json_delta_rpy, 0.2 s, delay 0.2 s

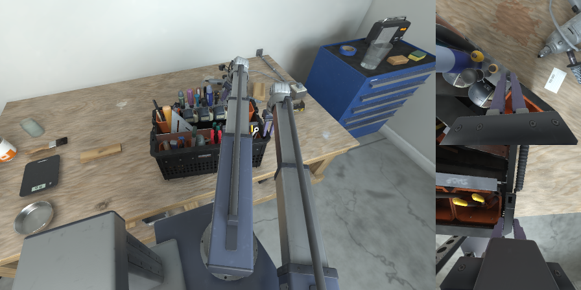R 415 588 240, 0 0 -100, 99 -17 0, 21. L 303 884 255, -20 30 -93, 84 55 0, 9. Camera -15 75 934, 21 59 -78, 94 -33 0

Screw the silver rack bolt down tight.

{"right": {"grip": 0.23}, "left": {"position": {"x": 0.6, "y": 0.5, "z": -0.1}, "rotation": {"roll": 0.1, "pitch": 0.4, "yaw": -11.0}, "grip": 0.19}}
